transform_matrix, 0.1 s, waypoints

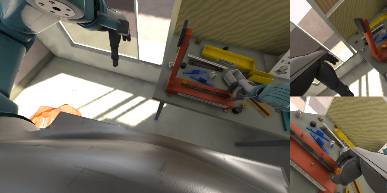R 459 -348 871, 0 0 -100, 100 -8 0, 32, tips 15 23 124, 24 71 125, 6 70 125. L 387 158 1107, 0 0 -100, -100 0 0, 96, tips 15 12 123, 21 -106 124, 4 -106 125. Base. Camera 121 14 1361, 42 10 -90, 24 -97 0
right matrix: 0.076 0.997 -0.001 0.459 0.997 -0.076 0.004 -0.348 0.004 -0.001 -1.000 0.871; gripper: 0.032; thumb: 0.015 0.023 0.124; index: 0.024 0.071 0.125; middle: 0.006 0.070 0.125
left matrix: 0.000 -1.000 -0.001 0.387 -1.000 0.000 0.000 0.158 0.000 0.001 -1.000 1.107; gripper: 0.096; thumb: 0.015 0.012 0.123; index: 0.021 -0.106 0.124; middle: 0.004 -0.106 0.125
base: 0.000 0.000 0.000

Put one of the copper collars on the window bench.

right matrix: 0.076 0.997 -0.001 0.459 0.997 -0.076 0.004 -0.349 0.003 -0.001 -1.000 0.872; gripper: 0.025; thumb: 0.015 0.027 0.124; index: 0.024 0.067 0.125; middle: 0.006 0.065 0.125
left matrix: 0.000 -1.000 0.000 0.387 -1.000 0.000 0.000 0.158 0.000 0.000 -1.000 1.107
